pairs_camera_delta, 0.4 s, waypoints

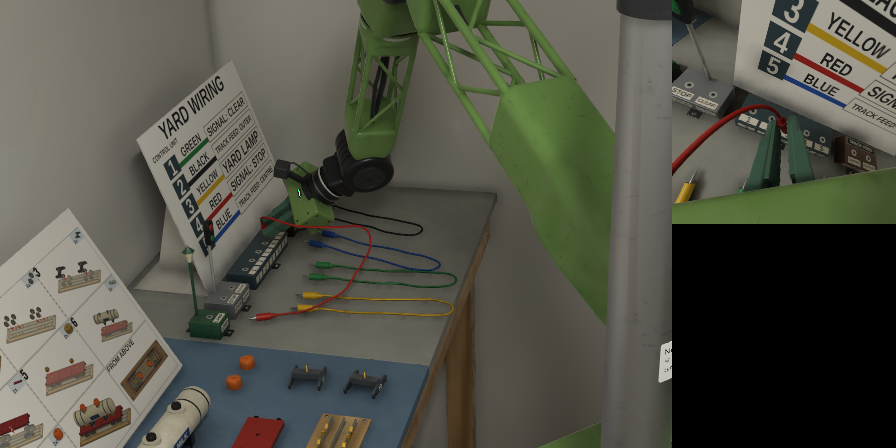R -127 13 1968, -72 51 48, -20 -81 56, 10. Base. Camera 945, -7 -90 -44

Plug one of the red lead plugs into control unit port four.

position x=-3 y=-14 z=+51 rotation rx=-22.8 ry=+14.7 rz=+19.4 grip=-10 | base forward=+0 left=+0 turn_left=+0.0
